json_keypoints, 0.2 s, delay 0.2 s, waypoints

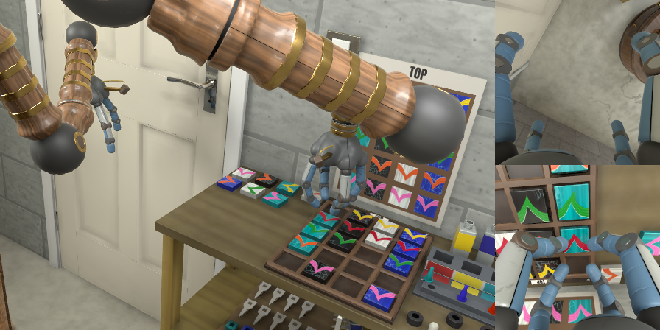R 709 -264 866, 0 -1 -100, 66 75 0, 48, tips 0 -34 179, 34 0 179, 0 34 179, -34 0 179. L 519 434 854, 0 0 -100, 0 -100 0, 195, tips 0 110 179, 110 0 179, 0 -110 179, -110 0 179. Base. Camera -280 -710 1461, 73 52 -44, 61 -78 10
{"right": {"points": [708.3, -263.8, 985.9, 686.0, -290.0, 866.0, 731.3, -239.0, 865.8], "thumb": [0.0, -33.8, 179.4], "index": [33.8, 0.3, 179.1], "middle": [-0.1, 34.0, 179.1], "ring": [-33.9, 0.0, 179.2]}, "left": {"points": [519.2, 434.0, 974.0, 518.9, 326.4, 853.9, 518.9, 541.8, 854.0], "thumb": [0.0, 109.7, 178.8], "index": [109.7, 0.0, 178.9], "middle": [0.0, -109.8, 178.8], "ring": [-109.8, 0.0, 178.8]}, "base": [0.0, 0.0, 0.000]}

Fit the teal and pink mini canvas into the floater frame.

{"right": {"points": [700.1, -154.7, 978.3, 695.1, -188.6, 858.2, 706.1, -120.2, 858.4], "thumb": [0.0, -33.5, 178.8], "index": [33.6, 0.4, 179.2], "middle": [-0.1, 35.0, 179.2], "ring": [-34.4, 0.1, 179.2]}, "left": {"points": [519.2, 434.4, 974.1, 519.1, 326.6, 854.2, 519.1, 542.0, 854.1]}, "base": [0.0, 0.2, 0.000]}
